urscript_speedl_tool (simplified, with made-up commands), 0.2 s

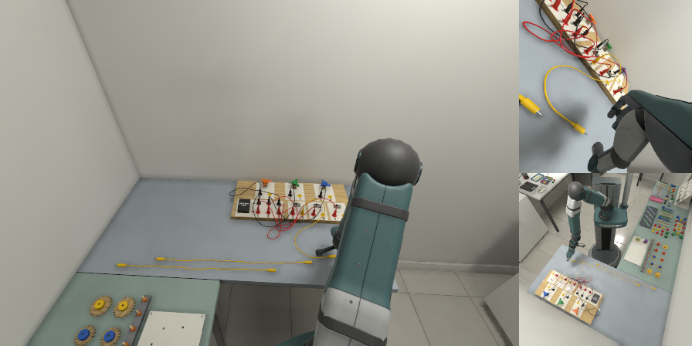R 300 800 523, 24 97 -2, 10 0 100, 34, tips 15 13 110, 15 80 111, 6 44 74. Base. Camera 873, 0 63 77, 100 0 0

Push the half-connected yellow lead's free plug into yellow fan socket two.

speedl(in_tool([0.014, 0.008, 0.039, -0.05, -0.14, -0.16]), a=5)
rq_move(201)
set_thumb([0.010, 0.058, -0.016])
set_index([0.010, -0.063, -0.015])
set_middle([0.000, 0.000, 0.000])
set_base([0.000, 0.000, 0.00])
